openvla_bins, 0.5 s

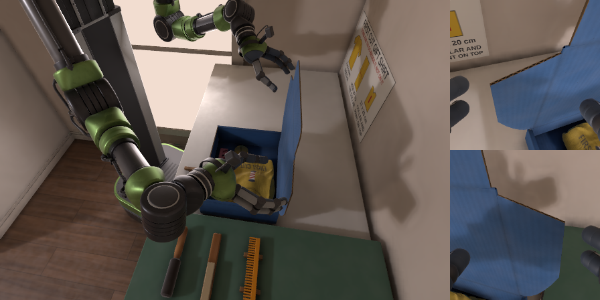R 95 66 547, 93 8 36, 19 75 -64, 96, tips 0 -57 146, 12 56 147, -12 56 147. L 169 -221 775, 73 68 13, -52 66 -54, 96, tips 0 57 145, 12 -55 147, -12 -56 147. Base. Camera 730, -2 -65 -76

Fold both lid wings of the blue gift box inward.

144 129 134 128 128 128 195 128 128 128 128 128 128 128 128 128 141 140 130 128 128 128 194 128 128 128 128 128 128 128 128 128 128 128 128
